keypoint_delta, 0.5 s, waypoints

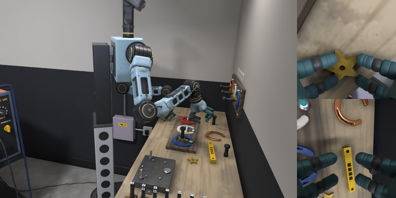R 316 473 1092, 40 92 5, 89 -37 -28, 23, tips 19 -20 109, 19 19 109, -19 20 109, -19 -20 109. L 133 611 1414, 0 100 0, -92 0 -40, 23, tips 19 20 109, 19 -19 109, -19 -20 109, -19 20 109. Base. Camera 609, 1 30 95, 100 -3 0

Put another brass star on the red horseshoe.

R500500500505498499497502502t500500500i500500500m500500500r500500500 L510470499518501505492500491t500495497i500508495m500508495r500491495 B500500500
